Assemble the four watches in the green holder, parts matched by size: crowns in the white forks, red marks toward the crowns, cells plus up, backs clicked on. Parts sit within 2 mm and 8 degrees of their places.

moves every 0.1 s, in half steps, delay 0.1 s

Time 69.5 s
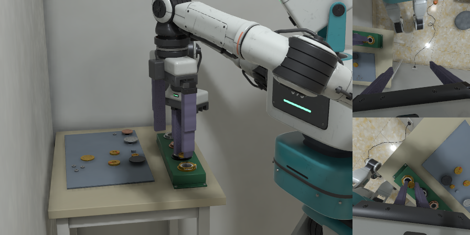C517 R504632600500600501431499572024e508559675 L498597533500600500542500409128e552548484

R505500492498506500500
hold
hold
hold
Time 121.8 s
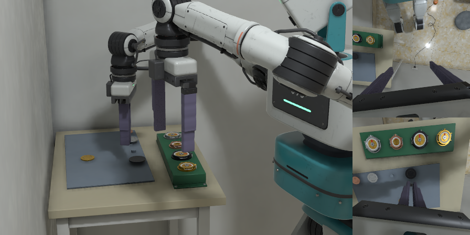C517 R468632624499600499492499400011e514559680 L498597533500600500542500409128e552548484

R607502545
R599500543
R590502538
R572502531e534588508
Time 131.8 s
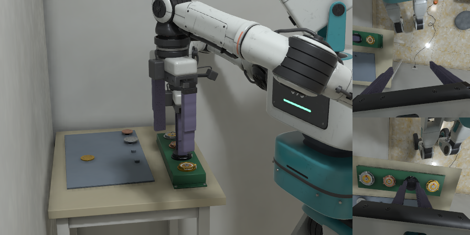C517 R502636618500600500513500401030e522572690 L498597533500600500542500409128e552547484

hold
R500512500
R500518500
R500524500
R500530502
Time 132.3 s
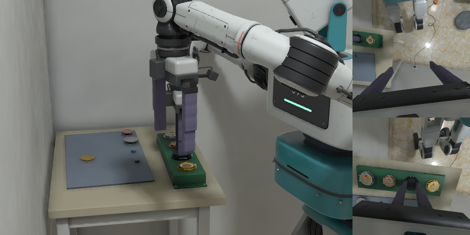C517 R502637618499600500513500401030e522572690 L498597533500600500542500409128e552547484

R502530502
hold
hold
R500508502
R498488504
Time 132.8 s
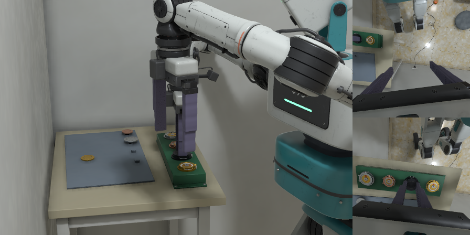C517 R502637618499600500513500401030e522572690 L498597533500600500542500409128e552548484

R487482519500504500500
R472484536500508502520
R454492555500512500500
R441496570500514500500
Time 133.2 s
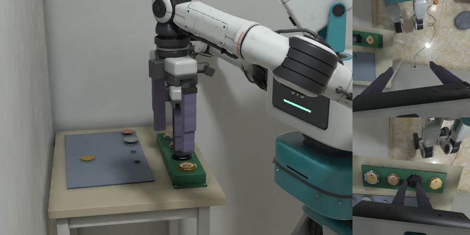C517 R499634622500600500510500400030e524577692 L498597533500600500542500409128e552548484

R432498582500516500500
R428500589502518500500e521538509
R426504591502518500500
R426510589502518502500
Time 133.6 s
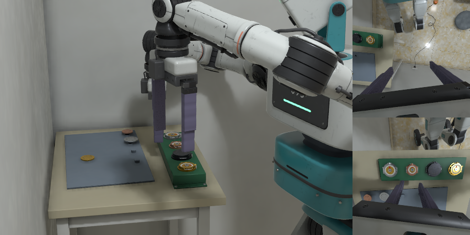C517 R485633639501600499498499400050e530589695 L498597534500600500542500409128e552547484

R430514584504516502500
R439516574504514502500
R452516559502512502500
R463514544502508502500
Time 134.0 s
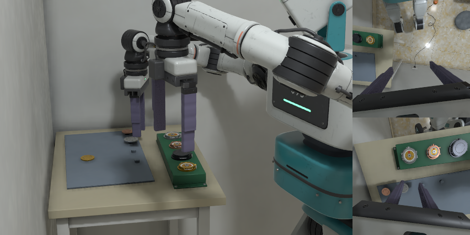C517 R470637657501600499485499401050e531591696 L498597533500600500542500409128e552547484

R478508523
hold
hold
hold
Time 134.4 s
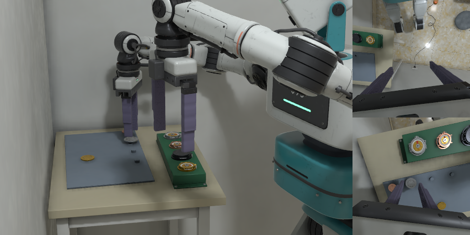C517 R465639663500600500482500402050e530590696 L498597533500600500542500409128e552547484

hold
R500516500
R498532500
R498528502
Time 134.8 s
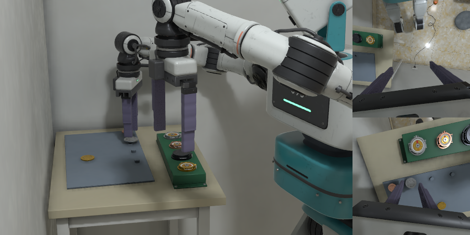C517 R465640663500600500482500402050e531590696 L498597533500600500542500409128e552547484

R500514502
R500506500
hold
hold
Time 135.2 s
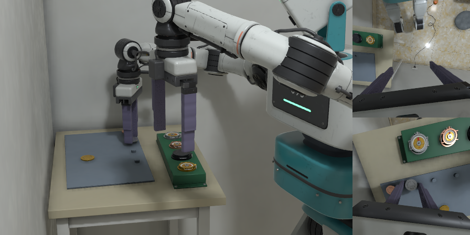C517 R465644663500600500482500402050e531592696 L498597534500600500542500409128e552547484

R500498500500500500488
hold
hold
hold
hold
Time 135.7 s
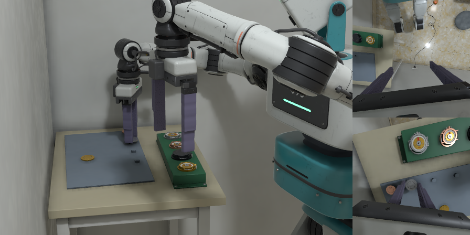C517 R465644663500600500482500402041e531591696 L498597534500600500542500409128e552547484

hold
R500486500
R504470498
R522462495
R543462493
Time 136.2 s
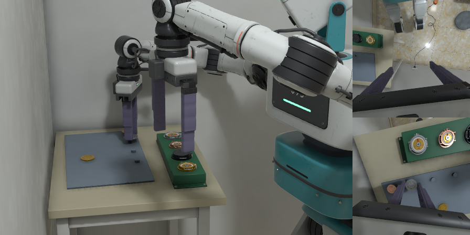C517 R465641663500600500482500402041e531591696 L498597534500600500542500409128e552547484

R561468488e524532506
R571476485e533522510
R579482485e543504515
R585486482e551494517
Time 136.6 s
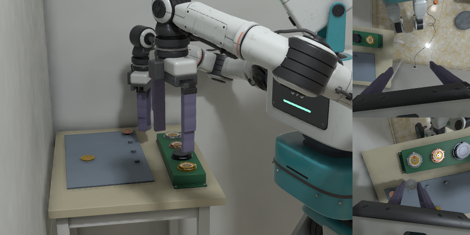C517 R478633661499600500482500402041e536597697 L498597533500600500542500409128e552548484

R579492483e549490515
R563498486e539492511
R541500491e526496506
hold
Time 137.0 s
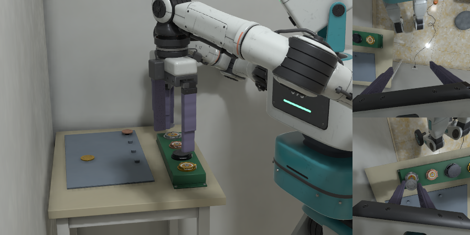C517 R494631658499600501482500402041e547596700 L498597533500600500542500409128e552548484

hold
R500502500
hold
hold
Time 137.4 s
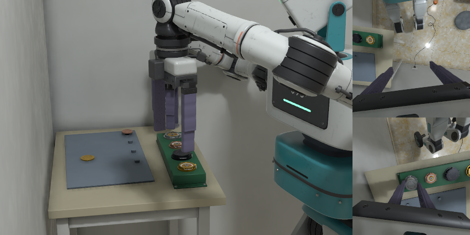C517 R496631657500600500482500402041e548596700 L498597534500600500542500409128e552547484

R500518500
R502534500
R500528500e508516499
R500512500500500500510e502516498
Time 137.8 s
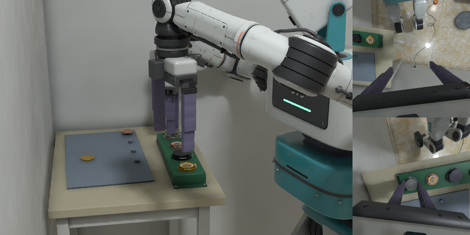C517 R497636657500600500482500402041e550597701 L498597534500600500542500409128e552547484

R500504500500502500506
hold
hold
hold
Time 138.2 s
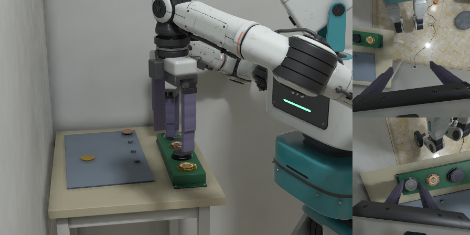C517 R496637657500600500481500402051e550599700 L498597533500600500542500409128e552547484

hold
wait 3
R500494500
R500488500500498500479
R500490500
